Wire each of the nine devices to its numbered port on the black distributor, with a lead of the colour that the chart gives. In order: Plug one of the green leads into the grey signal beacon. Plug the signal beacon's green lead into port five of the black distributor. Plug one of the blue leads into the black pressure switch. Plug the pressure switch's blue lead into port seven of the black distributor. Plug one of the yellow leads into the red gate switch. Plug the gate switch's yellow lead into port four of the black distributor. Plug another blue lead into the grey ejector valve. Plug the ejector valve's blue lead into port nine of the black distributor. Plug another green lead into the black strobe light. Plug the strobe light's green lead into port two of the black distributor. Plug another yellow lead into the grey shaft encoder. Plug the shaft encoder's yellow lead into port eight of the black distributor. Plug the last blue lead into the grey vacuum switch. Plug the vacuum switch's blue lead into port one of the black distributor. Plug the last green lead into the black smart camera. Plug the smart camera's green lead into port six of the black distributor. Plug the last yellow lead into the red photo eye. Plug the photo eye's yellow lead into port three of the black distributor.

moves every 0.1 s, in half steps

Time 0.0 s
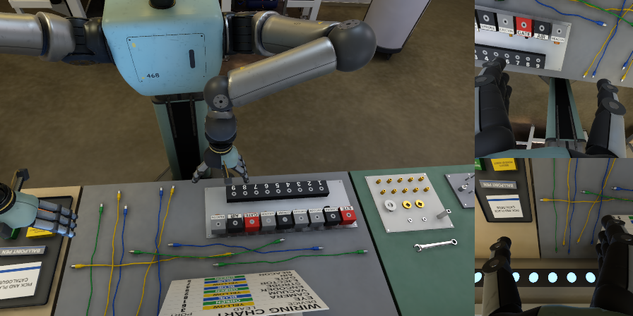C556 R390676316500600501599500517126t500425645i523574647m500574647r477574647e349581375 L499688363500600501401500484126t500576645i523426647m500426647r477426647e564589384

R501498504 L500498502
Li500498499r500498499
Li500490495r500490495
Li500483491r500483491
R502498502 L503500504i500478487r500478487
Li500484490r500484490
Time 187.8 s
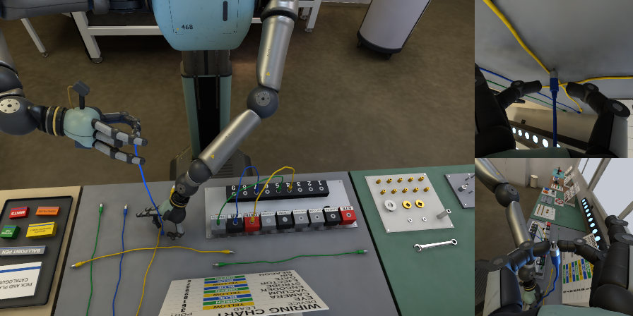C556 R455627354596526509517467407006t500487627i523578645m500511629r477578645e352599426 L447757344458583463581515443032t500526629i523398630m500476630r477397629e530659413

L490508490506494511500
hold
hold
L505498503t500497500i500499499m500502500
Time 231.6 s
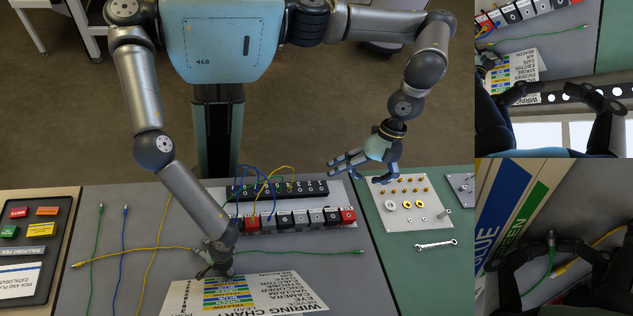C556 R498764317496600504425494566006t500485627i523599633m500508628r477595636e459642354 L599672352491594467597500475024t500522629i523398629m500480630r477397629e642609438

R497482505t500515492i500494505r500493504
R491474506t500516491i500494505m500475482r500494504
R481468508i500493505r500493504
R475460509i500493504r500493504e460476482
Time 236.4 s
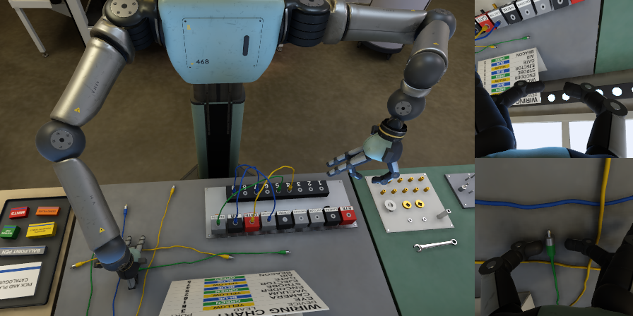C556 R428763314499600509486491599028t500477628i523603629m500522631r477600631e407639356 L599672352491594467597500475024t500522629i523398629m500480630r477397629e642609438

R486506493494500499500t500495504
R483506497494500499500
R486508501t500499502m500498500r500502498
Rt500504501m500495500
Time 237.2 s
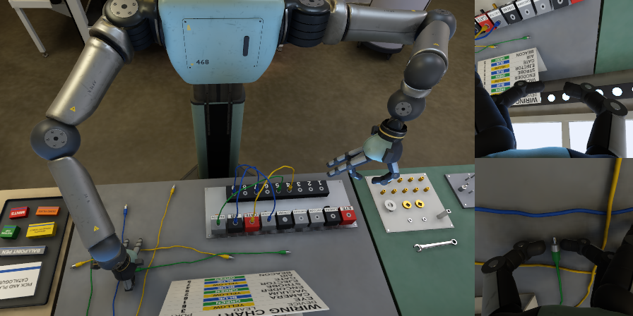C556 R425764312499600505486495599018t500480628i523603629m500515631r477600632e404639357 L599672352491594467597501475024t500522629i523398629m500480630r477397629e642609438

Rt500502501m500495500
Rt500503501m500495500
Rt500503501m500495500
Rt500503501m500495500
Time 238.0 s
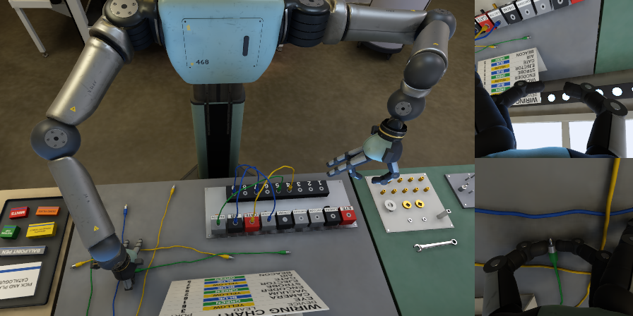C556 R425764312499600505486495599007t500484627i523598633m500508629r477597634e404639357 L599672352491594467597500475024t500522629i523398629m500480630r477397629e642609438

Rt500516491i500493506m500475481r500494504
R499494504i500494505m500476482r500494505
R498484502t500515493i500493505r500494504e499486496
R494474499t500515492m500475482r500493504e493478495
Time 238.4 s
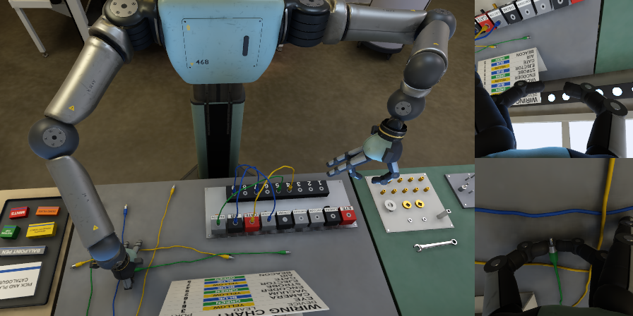C556 R425762313499600506486494599006t500485627i523591639m500509630r477591638e403637357 L599672352491594467597500475024t500522629i523398629m500480630r477397629e642609438

R488468500r500494504
R482462502i500497502m500475481r500494504
R480462502i500497502r500493504
R486476501r500497502
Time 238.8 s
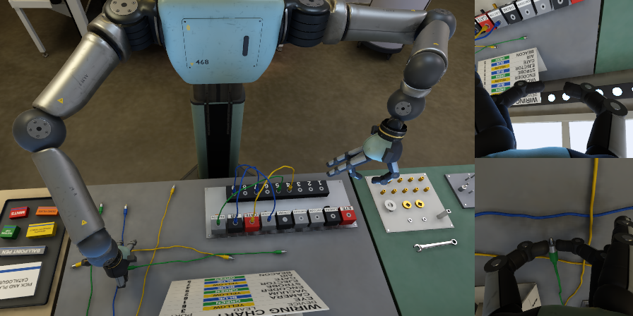C556 R422755312499600506486494599006t500485627i523588641m500509630r477584643e398632357 L599672352491594467597500475024t500522629i523398629m500480630r477397629e642609438

hold
Rr500499500
Rr500500499
hold
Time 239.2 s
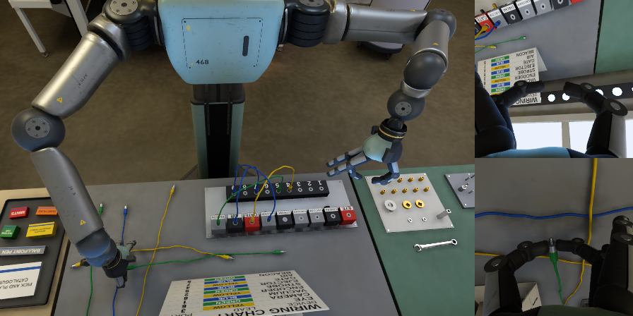C556 R421755312499600506486494599006t500485627i523587642m500509630r477582643e398631357 L599672352491594467597500475024t500522629i523398629m500480630r477397629e642609438

R498498502r500498501
Rr500495502
hold
hold
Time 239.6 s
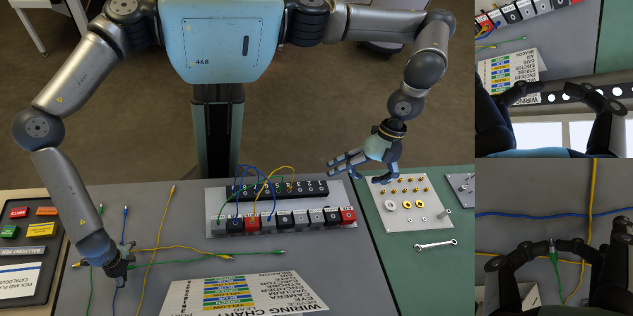C556 R421754312499600506486494599006t500485627i523587642m500509630r477578645e398631357 L599672352491594467597500475024t500522629i523398629m500480630r477397629e642609438

hold
R474470495499504494500
R447442490497510486500
R437432490497512484500
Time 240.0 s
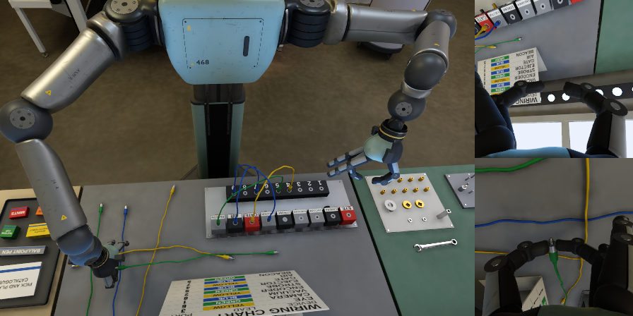C556 R415747311505600504490496599006t500485627i523587642m500509630r477578645e392627360 L599672352491594467597501475024t500522629i523398629m500480630r477397629e642609438

R435432491497512484500
R438430488499512484500
R440432488499512484500
R440432488497512484500
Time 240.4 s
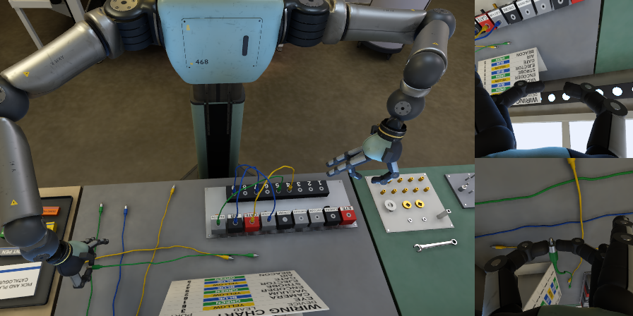C556 R402732308517599502499499600006t500485627i523587642m500509630r477578645e380620368 L599672352491594467597500475024t500522629i523398629m500480630r477397629e642609438

R439434490497510484500
R439432490499510484500
R439432490499512484500
R438432488497512484500
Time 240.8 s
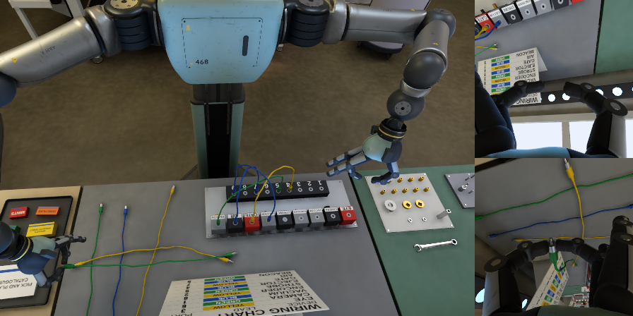C556 R389718305529596498507500600006t500485627i523586642m500509630r477578645e373615374 L599672352491594467597500475024t500522629i523398629m500480630r477397629e642609438

R445438491497510486500
R467462497500506492500
R490486500
R500498502500500500500
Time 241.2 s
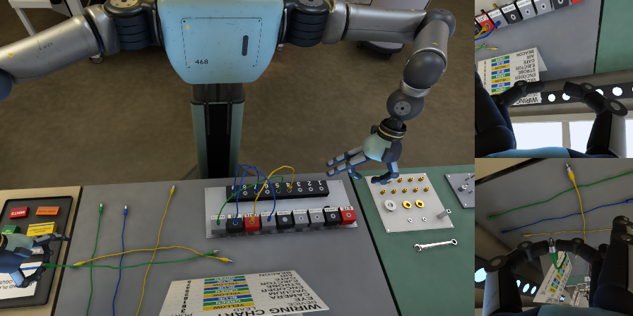C556 R383711304534594496511500599006t500485627i523586642m500509630r477578645e372612375 L599672352491594467597500475024t500522629i523398629m500480630r477397629e642609438

hold
hold
hold
hold
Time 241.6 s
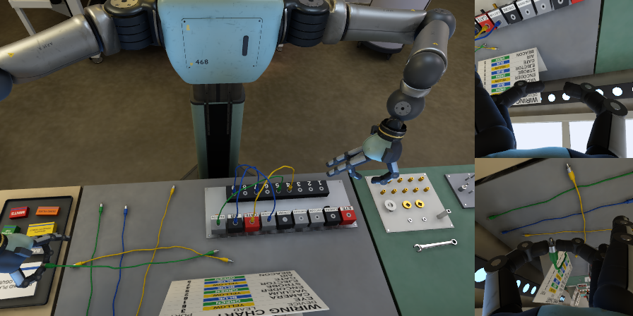C556 R383711304534594496511500599006t500485627i523586642m500509630r477578645e372612375 L599672352491594467597500475024t500522629i523398629m500480630r477397629e642609438

B498500500
B490498500
B476495500
B461492500
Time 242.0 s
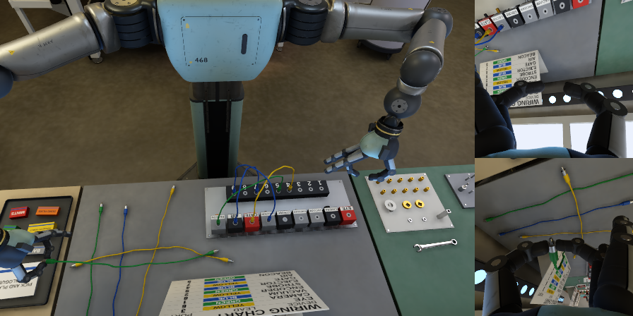C556 R381712309533594497511499599006t500485627i523586642m500509630r477578645e370612380 L597672357491594468597501475024t500522629i523398629m500480630r477397629e641609443

B450490499
B444489499
Rm500474479 B444489499
B449490500
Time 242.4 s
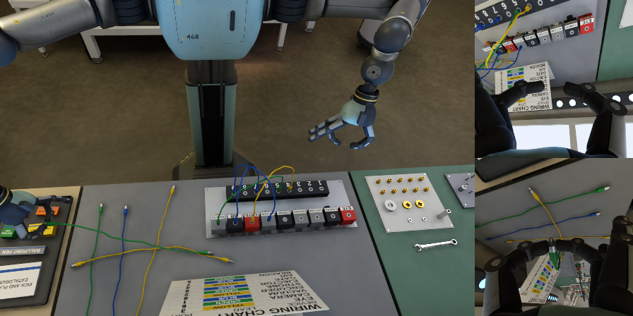C556 R373710335534594495512501599006t500485627i523586642m500509630r477578645e363612404 L589671384491594467597500474024t500522629i523398629m500480630r477397629e634609466

B458492500
B469494500
B484497500
hold
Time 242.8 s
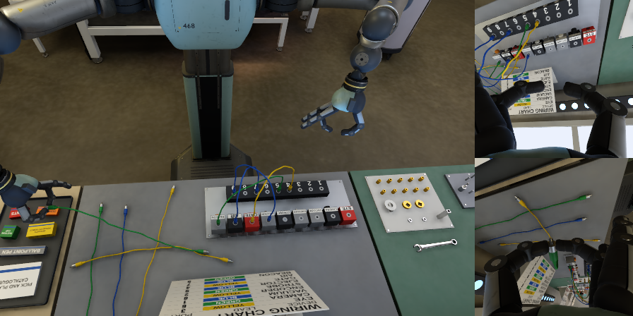C556 R370711346534594496511501599006t500485627i523586642m500509630r477578645e360613416 L586671394491594467597500474024t500522629i523398629m500480630r477397629e630609478

hold
hold
hold
hold
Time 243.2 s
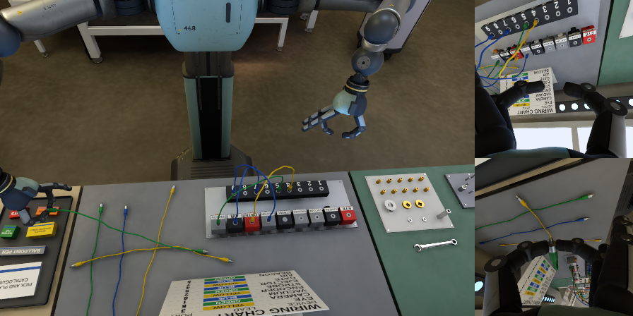C556 R371712344533594496511500599006t500485627i523586642m500509630r477578645e360612416 L587672392491594467597500474024t500522629i523398629m500480630r477397629e630609478

hold
hold
hold
hold
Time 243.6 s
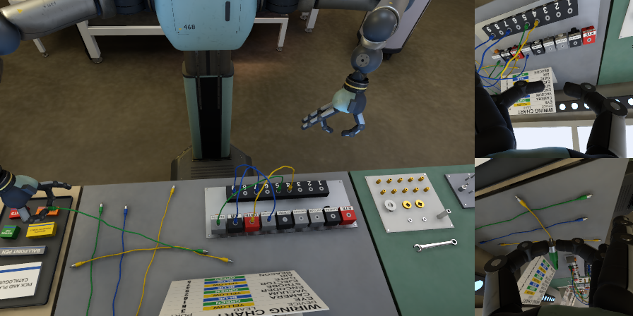C556 R370711345534594496511500599006t500485627i523586642m500509630r477578645e359612416 L587672393491594467597500474024t500522629i523398629m500480630r477397629e630609479

R500498502
hold
hold
hold
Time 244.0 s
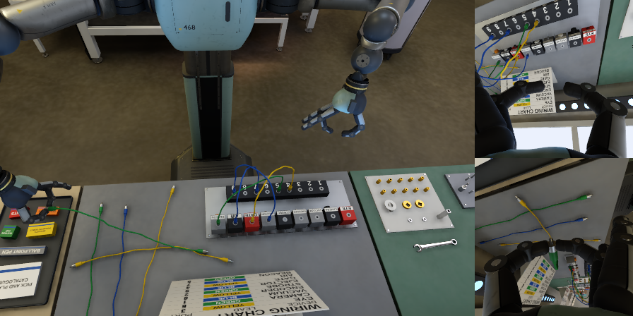C556 R370711345533594496511500599006t500485627i523586642m500509630r477578645e359612417 L587671393491594467597500474024t500522629i523398629m500480630r477397629e630609479

hold
L500498502
hold
hold
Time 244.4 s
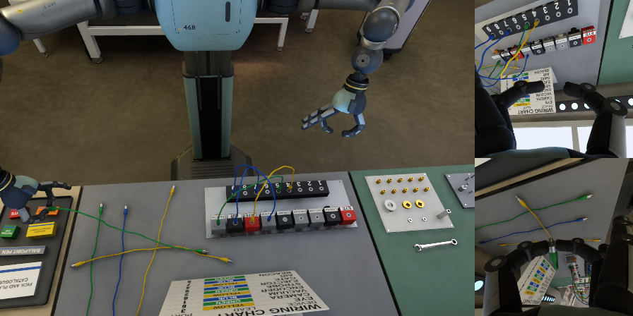C556 R370711345533594496511500599006t500485627i523586642m500509630r477578645e359612416 L587671393491594467597500474024t500522629i523398629m500480630r477397629e630609479

hold
hold
R506488511505514497500
R510478520511528496500
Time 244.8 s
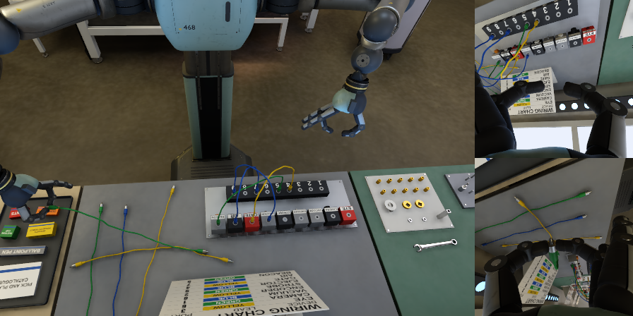C556 R371710346534594496519497598006t500485627i523586642m500509630r477578645e359612417 L587671393491594467597500474024t500522629i523398629m500480630r477397629e630609479

R511472524513534493500
R513472524513534493500
R513474524515534493500
R513474524515534493500
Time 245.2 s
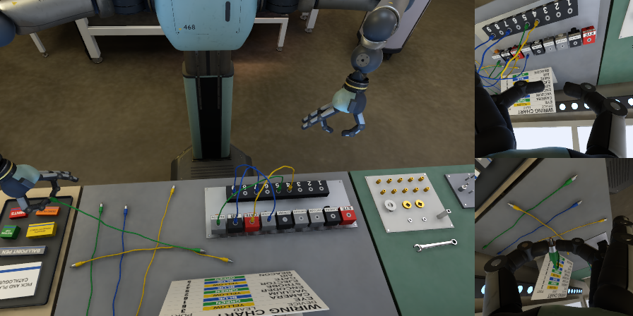C556 R374704351538593497543486589006t500485627i523586642m500509630r477578645e354611423 L587671393491594467597500474024t500522629i523398629m500480630r477397629e630609479

R513474522513534493500
R513472522513534491500
R511474524513532491500
R511474524512532489500
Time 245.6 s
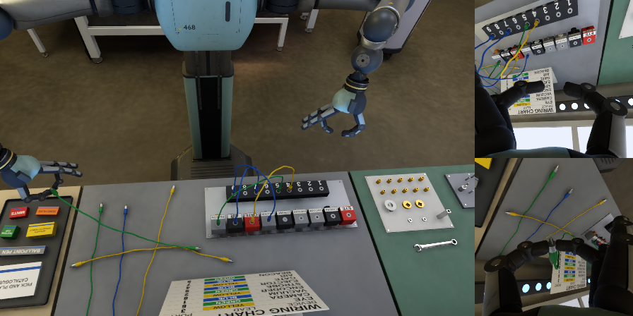C556 R376699355542591495562475574006t500485627i523586642m500509630r477578645e350611429 L587671393491594467597500474024t500522629i523398629m500480630r477397629e630609479

R513474524512534487500
R513474524510534488500 L497506507t500502500m500498500
R513474524510532488500 L484536524498506500500t500504500m500496500
R511474524510532488500 L469568541496510501500
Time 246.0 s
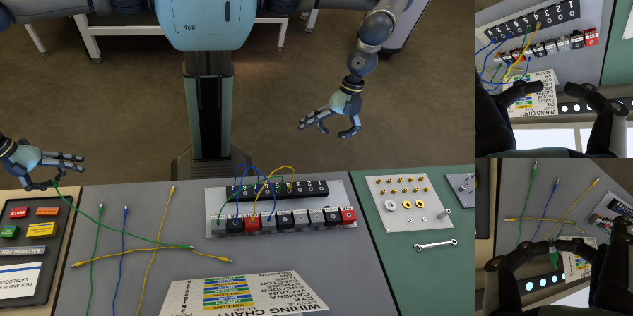C556 R379694360548587491576464554006t500485627i523586642m500509630r477578645e346611438 L584677396490594467596500472029t500524629i523398629m500478631r477397629e630609480

R511472526509532486500 L462584553496512501500
R513472526509532486500 L460584553496514501500t500501500
R513474524511530485500 L455582550496514501500
R515474525515526485500 L449578543496512503500
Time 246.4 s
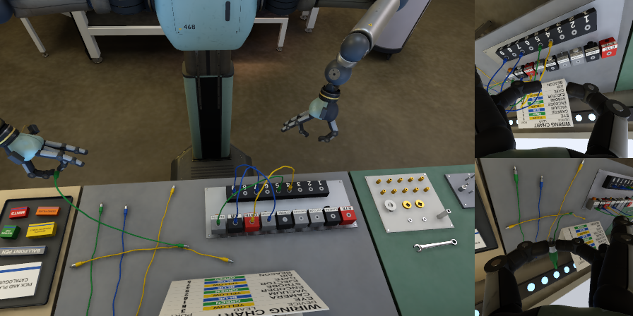C556 R382688365554583486582452531006t500485627i523586642m500509630r477578645e342611448 L574695406486593466593500463032t500526629i523398629m500476631r477397629e630611487

R515474525517524482500 L442570534496512503500
R516474527519524482500 L430566528496514503500
R516474529521522482500 L421560522496514501500
R517474531522518479500 L414554517496512501500
